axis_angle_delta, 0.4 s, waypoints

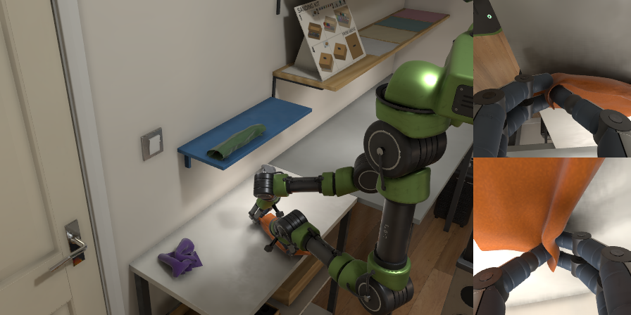R 646 -62 27, 37 0 -93, 13 99 5, 0, tips 0 -8 143, 12 9 146, -12 7 145. L 452 19 43, 1 -43 -90, 99 -14 8, 0, tips 0 6 143, 12 -8 145, -12 -7 145. Camera -189 1071 1093, 55 -67 -50, -76 -64 1

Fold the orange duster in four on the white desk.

right position: 0.0 0.4 -0.1; rotation: -0.04 0.84 0.54 0.1; gripper: 0.0; thumb: 0.0 0.6 -0.2; index: 0.0 -0.6 -0.2; middle: 0.0 -0.4 -0.2
left position: 0.0 0.0 0.0; thumb: 0.0 -0.6 -0.2; index: 0.0 0.5 -0.2; middle: 0.0 0.5 -0.2
